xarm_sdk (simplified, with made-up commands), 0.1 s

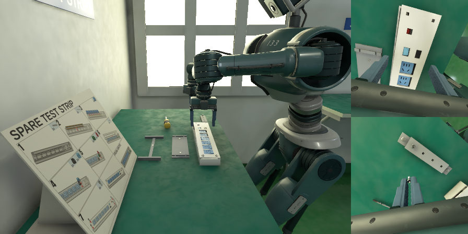R 361 -352 77, 0 1 -100, -73 69 1, 8. L 334 -101 64, 0 0 -100, -100 2 0, 86. Base. Camera 453 887 402, 0 -96 -30, -100 0 0
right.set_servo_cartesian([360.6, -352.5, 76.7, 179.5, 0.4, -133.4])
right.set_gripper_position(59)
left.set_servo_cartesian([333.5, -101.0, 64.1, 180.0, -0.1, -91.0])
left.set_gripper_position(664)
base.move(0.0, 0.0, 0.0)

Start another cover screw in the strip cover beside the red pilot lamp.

right.set_servo_cartesian([363.3, -350.8, 77.7, 179.5, 0.4, -135.9])
right.set_gripper_position(0)
left.set_servo_cartesian([333.6, -100.9, 64.2, 180.0, -0.1, -91.0])
